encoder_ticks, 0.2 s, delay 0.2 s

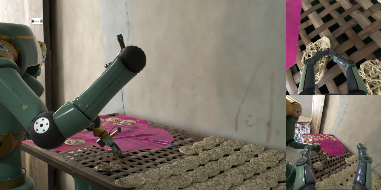R joints 49 30 -13 99 124 -84 24, 379 -76 1169, -18 98 -7, 91 20 36, 83, tips 0 -50 96, 0 49 97. L joints -10 -6 4 116 -14 -63 92, 356 204 793, 61 21 -77, 16 -98 -14, 0, tips 0 -3 93, 0 -12 96. Torso joints 404. Camera 438 -1083 1240, 0 99 -17, 100 0 2
2604,2394,1899,3176,3459,1088,2321,83,0,-50,96,0,49,97,1937,1985,2095,3365,1894,1332,3090,0,0,-3,93,0,-12,96,404

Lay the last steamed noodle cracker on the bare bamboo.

2604,2393,1899,3175,3459,1088,2320,83,0,-49,96,0,49,97,1936,1974,2089,3341,1878,1357,3099,0,0,-21,76,0,22,68,404
